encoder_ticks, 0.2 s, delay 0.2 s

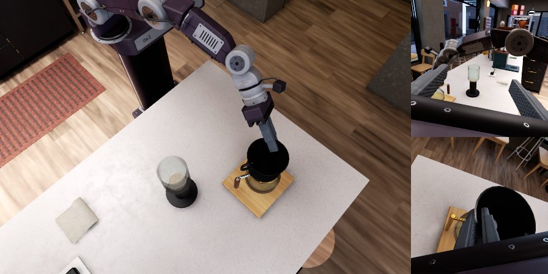R joints -11 63 46 148 -31 3, 752 -131 1100, 69 -15 -70, 30 -83 48, 10. L joints 41 15 131 71 97 22, 363 127 1297, 37 -93 -7, -92 -36 -17, 110. Torso joints 772. Camera 877 -487 1849, -34 29 -90, 70 71 -4
1927,2767,2576,3730,1690,2080,10,2520,2216,3543,2860,3156,2301,110,772

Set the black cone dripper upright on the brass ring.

1928,2763,2581,3735,1690,2077,45,2520,2216,3543,2859,3156,2301,110,772
